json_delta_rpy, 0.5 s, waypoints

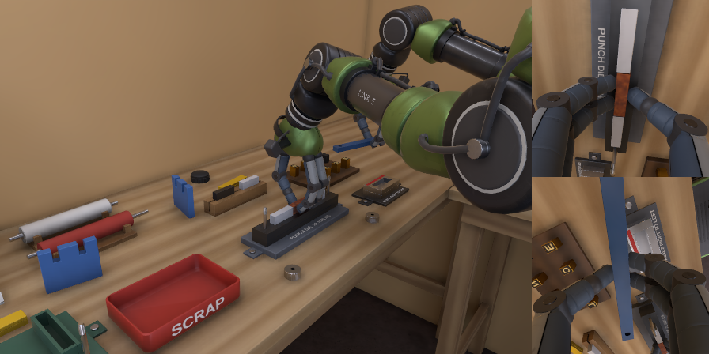R 523 -265 112, -7 2 -100, -95 30 7, 9, tips 0 -13 144, 12 13 147, -12 13 147. L 522 -4 55, -7 0 -100, 100 -1 -7, 10, tips 0 16 146, 12 -12 147, -12 -12 147. Base. Camera 121 535 368, 62 -69 -37, -75 -67 0

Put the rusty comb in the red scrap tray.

{"right": {"position": {"x": 0.0, "y": 0.1, "z": 0.7}, "grip": 0.00, "thumb": {"thumb_x": 0.0, "thumb_y": 28.4, "thumb_z": -16.2}, "index": {"index_x": 0.0, "index_y": -25.0, "index_z": -11.9}, "middle": {"middle_x": 0.0, "middle_y": -23.5, "middle_z": -11.9}}, "left": {"position": {"x": 0.4, "y": 0.1, "z": 23.3}, "grip": 0.00, "thumb": {"thumb_x": 0.0, "thumb_y": -25.0, "thumb_z": -11.4}, "index": {"index_x": 0.0, "index_y": 16.4, "index_z": -8.0}, "middle": {"middle_x": 0.0, "middle_y": 16.4, "middle_z": -8.0}}, "base": {"forward": -0.1, "left": 0.1, "turn_left": 0.0}}
